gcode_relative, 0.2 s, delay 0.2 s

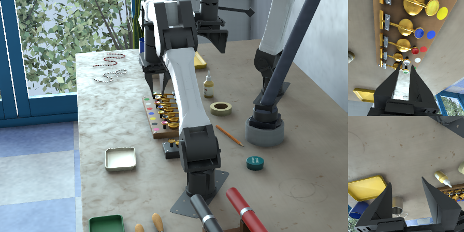R 250 -348 115, 5 5 -100, -56 83 1, 75. L 345 -73 50, 12 -16 -98, 79 61 0, 26. Camera -344 1312 705, 38 -82 -43, -91 -41 -3

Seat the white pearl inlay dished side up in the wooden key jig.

T2 G91 G1 X0.0 Y-0.1 Z2.2 A-0.2 B-0.1 C0.0 S26.1
